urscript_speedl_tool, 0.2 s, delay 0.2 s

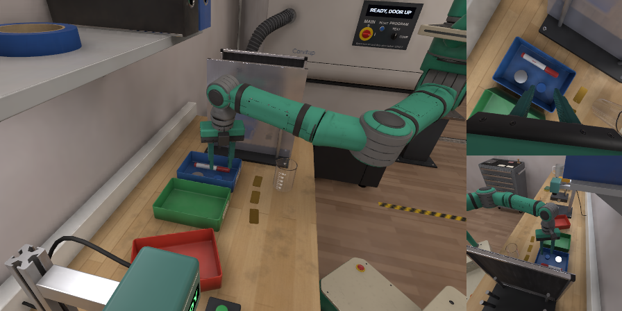R -19 510 718, -2 98 17, 99 -1 16, 50. Camera 588, 2 55 84, 100 -4 0

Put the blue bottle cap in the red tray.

speedl(in_tool([-0.002, 0.000, 0.017, 0.00, 0.00, 0.00]), a=5)
rq_move(155)
